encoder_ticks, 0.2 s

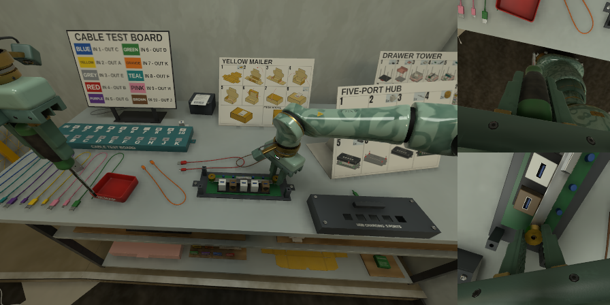R joints 105 27 -110 89 -110 86 -91, 531 -131 40, 0 0 -100, 80 61 0, 21. L joints 147 68 -111 119 161 -127 95, 382 322 271, 0 0 -100, -2 -100 0, 29. Torso joints 284. Base. Camera 171 4 475, 74 4 -68, 5 -100 0
3248,2352,793,3065,801,3026,1008,21,3717,2823,782,3407,3879,601,3127,29,284,0,0,2048

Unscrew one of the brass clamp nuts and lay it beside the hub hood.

3265,2345,767,3063,826,3004,703,0,3717,2823,782,3406,3879,601,3127,19,284,0,0,2048
